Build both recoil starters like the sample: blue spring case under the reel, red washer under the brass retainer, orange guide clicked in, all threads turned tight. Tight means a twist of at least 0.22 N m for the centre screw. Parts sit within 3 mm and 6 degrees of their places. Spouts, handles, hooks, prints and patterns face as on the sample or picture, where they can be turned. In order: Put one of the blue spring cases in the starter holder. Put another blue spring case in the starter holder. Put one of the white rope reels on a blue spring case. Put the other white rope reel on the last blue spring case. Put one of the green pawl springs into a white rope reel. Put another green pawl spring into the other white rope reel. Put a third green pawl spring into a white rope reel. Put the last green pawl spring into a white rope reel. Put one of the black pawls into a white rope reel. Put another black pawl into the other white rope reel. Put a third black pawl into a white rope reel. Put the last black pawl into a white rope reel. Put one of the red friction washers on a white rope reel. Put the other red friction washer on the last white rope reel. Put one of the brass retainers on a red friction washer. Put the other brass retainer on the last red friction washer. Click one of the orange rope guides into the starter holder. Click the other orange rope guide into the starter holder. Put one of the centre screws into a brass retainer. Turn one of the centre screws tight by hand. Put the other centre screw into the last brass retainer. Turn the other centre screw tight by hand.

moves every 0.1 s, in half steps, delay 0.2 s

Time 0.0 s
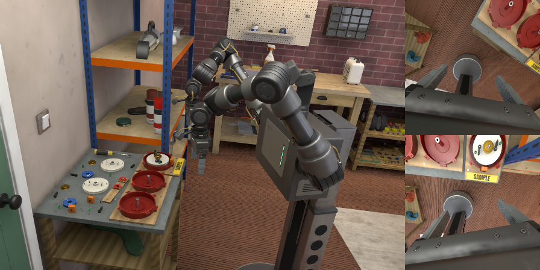C526 R498675619500600500477500597110e533585668 L508670528500600500477500597110e558571492

hold
L501500496
L503500492500498500500
L510500473500492500500
L518500450500484500500
L530500422500476500500e514496421
L537498401500470500500e517504390
L542500387500466500500e517516367
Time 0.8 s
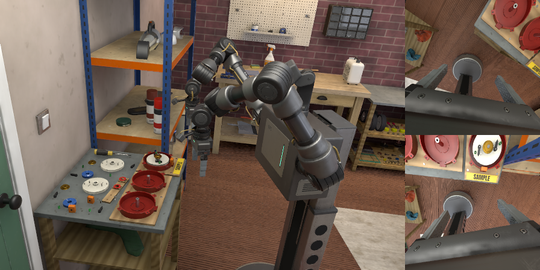C526 R498675619500600500477500597110e533585668 L510670524500600500472500596110e559570488

L544500383500466500500e525520367
L545500381500466500500e532526371
L545500381499464499500e539532373
L545500384499464499500e545538381
L545500384499464499500e549544385
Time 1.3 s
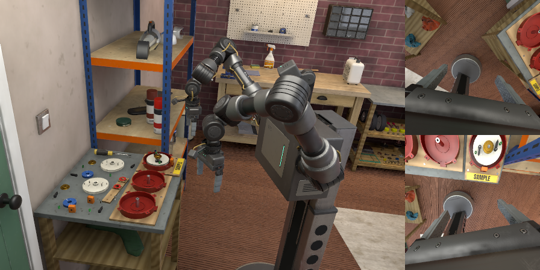C526 R498675618500600500477500597110e533585668 L519670498499600500448499585110e565573458

L545500381500464500500e556550390
L544500383500464500500e561550399
L545500381499464499500e571542415
L544498383499464499500e575534431
L545498384499464499500e576530440
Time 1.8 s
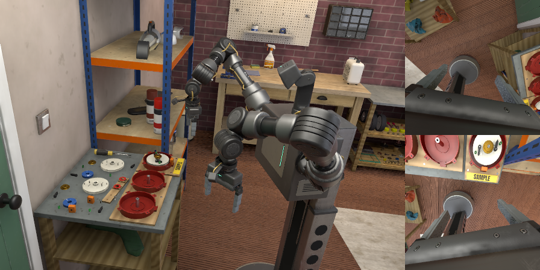C526 R498675619500600500477500597110e533585668 L530670470500600501425499566110e578584431

L542498384499464499500e576528449
L542500384499466499500e575524459
L542500384497466500500e572528465
L537498398497470500500e559526469
L530498417497474500500e545524477
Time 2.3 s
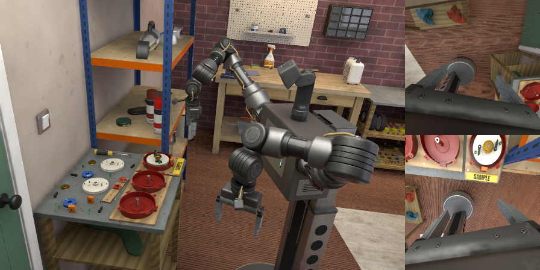C526 R498675619500600500477500597110e533585668 L540670442500600501409500542110e596592416

L518498445500482500500e527512487
L510498470
L504498487
hold
hold
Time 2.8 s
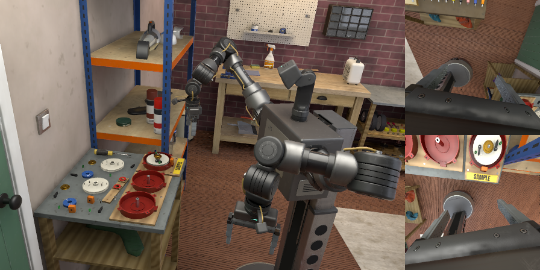C526 R498674618500600500477500597110e533585668 L547670424500600501403500524110e606597411

hold
R500496500 L499496499
R500488500e500488500 L497488500e497486503
R500476500e500476500 L499474501e497472503
R500462500e500462500 L501462501e499460501
R501452501e503454500 L503452500e500454500
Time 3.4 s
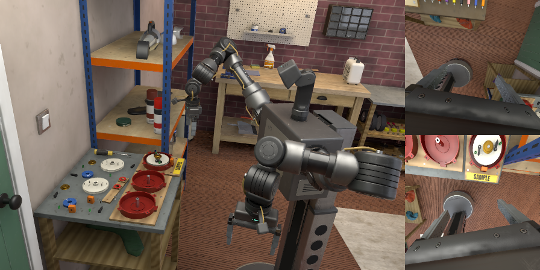C526 R498674619500600500477500597110e533584668 L547669424500600500403500524110e607596411

R501442501e506448500 L501442499e500448503
R501442499e504448499 L500442500e499448504
R501448499e501452499 L500448500e499450501
R500452500e500452500 L499452501e499452501
R500454500e500452500 L500452500e499452501
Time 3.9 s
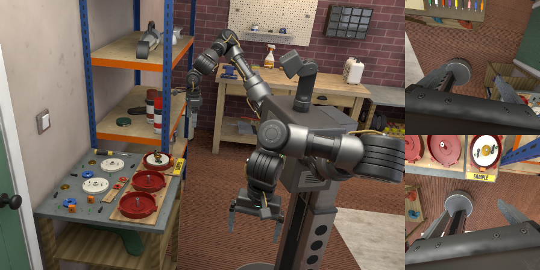C526 R498662619500600500477500597110e534574668 L547657424500600500403500524110e607585411

R500456500e500454500 L500456500e499454499
R500454500e500454500 L500454500e499454499
R500452500e500454500 L500452500e497454500
R500454500e500454500 L500454500e500454500
R500454500e500454500 L500454500e500454500
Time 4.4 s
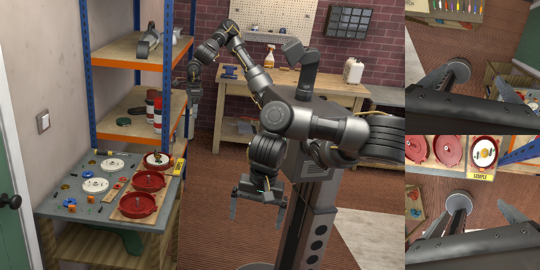C526 R498651619500600500477500597110e534562668 L547646424500600500403500524110e607574411

R500456500e500454500 L501456501e500454500
R500456500e500454500 L501454501e500454500
R500454500e500454500 L500454500e499454501
R501454501e500456500 L500454500e497454500
R501454501e499454501 L500456500e497454500
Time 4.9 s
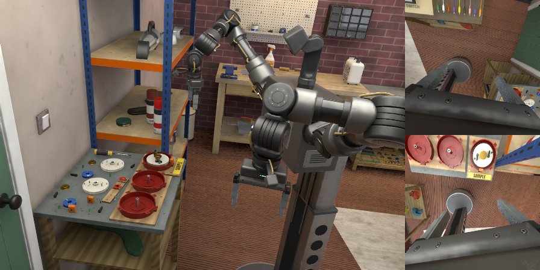C526 R498640618500600500477500597110e534551668 L547635424500600500403500524110e607563411

R500456500e497454500 L500456500e499454499
R500462500e494456500 L500460500e497456497
R500470500e494464500 L500470500e499464496
L500484500
R500494500
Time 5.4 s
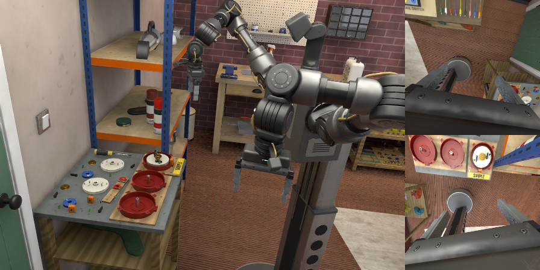C526 R498629618500600500477500597110e533540668 L547624424500600500403500524110e607552411

hold
hold
hold
hold
B500500497
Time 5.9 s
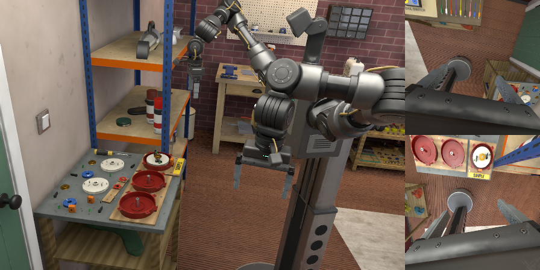C526 R498627619500600500477500597110e533538668 L547622424500600500403500524110e607550411

B500500489
B500500477
R500500503 B500500465
R500500506 L499498504 B500500454
L497498506 B500500444
B500500435
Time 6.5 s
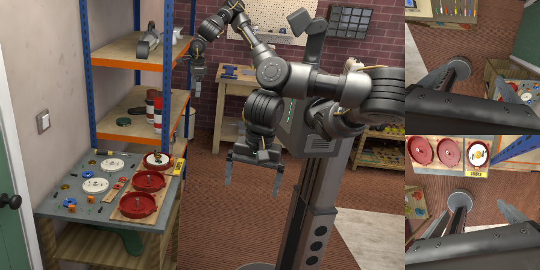C526 R502627625500600500483500598110e539538672 L539623427500600501405500530110e598550412

R501500504 B500500429
B500500423
L501500501 B500500419
B500500417
B500500417
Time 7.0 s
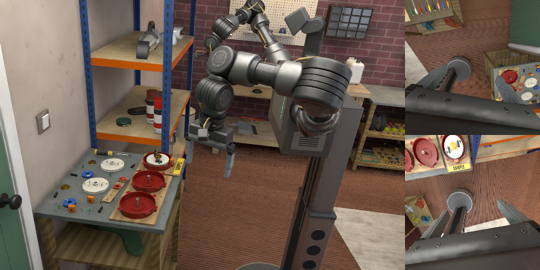C526 R521627651500600500506500600110e568538688 L510622450500600500414500551110e564549421

B500500419
L500498500 B500500423
B500500428
B500500434
B500500442
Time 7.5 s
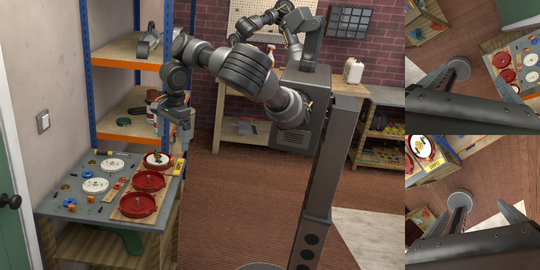C526 R552627675500600500535500594110e608538697 L484622486500600500432500574110e527549442

B500500451
R499500499 L500500497 B500500463
L501500496 B500500475
B500500487
R496498496 L500502494 B503500494
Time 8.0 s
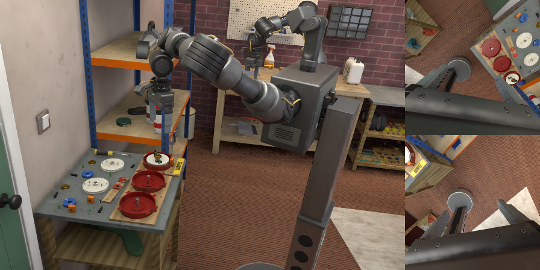C526 R576627686500600500553500585110e635538696 L472622514500600500448500586110e505549463

B512500492
B525500484
B538499475
R490506513 L489502514 B548499467
R493506513 B558498461
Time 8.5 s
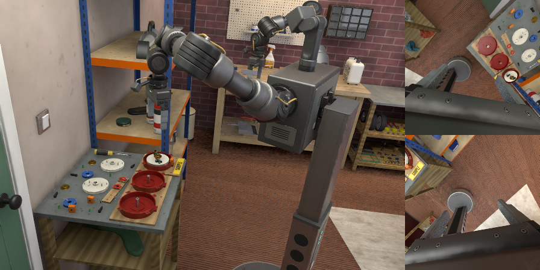C526 R579626688499600501556500583110e637538698 L468622521500600501452499588110e497550470

B564498458
L499500504 B566497456
B565497456
B562497458
B556498464
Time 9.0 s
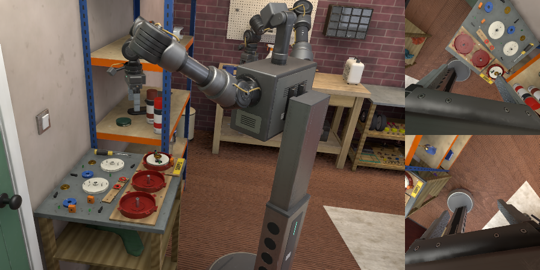C526 R572627712500600500567500574110e633538712 L439622562500600500465500594110e462549505

L504498499 B548498469
B537499476
B525499484
R504496490 L507496487 B511500494
hold
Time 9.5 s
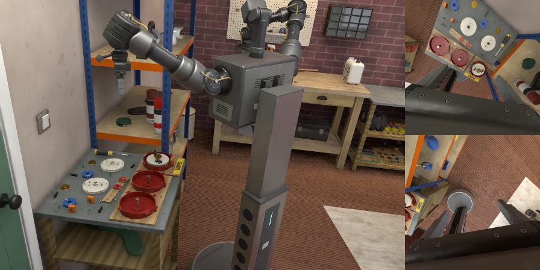C526 R570628734500600500576500565110e630538725 L418623603501600500477500597110e435549543

hold
L503500494
hold
R497504508
hold
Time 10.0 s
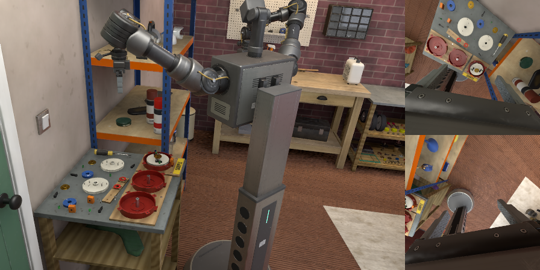C526 R570627734500600500577500564110e629538726 L418622604500600501478500598110e432550545

hold
hold
hold
hold
hold
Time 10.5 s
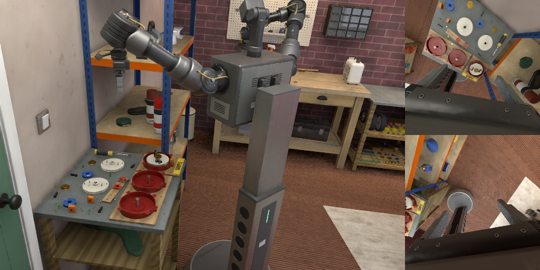C526 R570627735500600500577500564110e630538726 L417623605500600500478500598110e432550546

L496494507500498500500
L490488513500492500460
L477486528500478500500
L462494541500464500500
L439506552500448500500
